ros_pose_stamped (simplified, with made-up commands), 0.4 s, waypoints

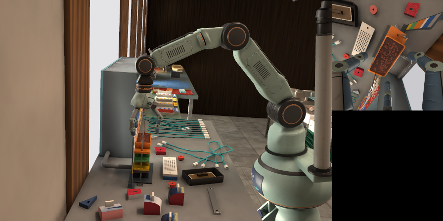R 541 55 190, -1 1 -100, 100 0 -1, 99, tips 0 -58 146, 50 29 147, -50 29 146. Base. Camera 468 1254 577, -1 -97 -25, -100 0 7
pose: {position: {x: 0.5411, y: 0.0551, z: 0.1904}, orientation: {x: -0.707, y: -0.707, z: -0.001, w: 0.005}}
gripper: {position: 0.0993}
thumb: {thumb_x: 0.0000, thumb_y: -0.0577, thumb_z: 0.1464}
index: {index_x: 0.0501, index_y: 0.0288, index_z: 0.1465}
middle: {middle_x: -0.0496, middle_y: 0.0288, middle_z: 0.1462}
base: {forward: 0.0000, left: 0.0000, turn_left: 0.000}

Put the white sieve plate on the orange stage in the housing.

pose: {position: {x: 0.4714, y: 0.0470, z: 0.2151}, orientation: {x: -0.704, y: -0.710, z: 0.000, w: 0.005}}
gripper: {position: 0.1003}
thumb: {thumb_x: 0.0000, thumb_y: -0.0583, thumb_z: 0.1464}
index: {index_x: 0.0509, index_y: 0.0290, index_z: 0.1465}
middle: {middle_x: -0.0495, middle_y: 0.0288, middle_z: 0.1459}
base: {forward: -0.0001, left: -0.0002, turn_left: 0.000}
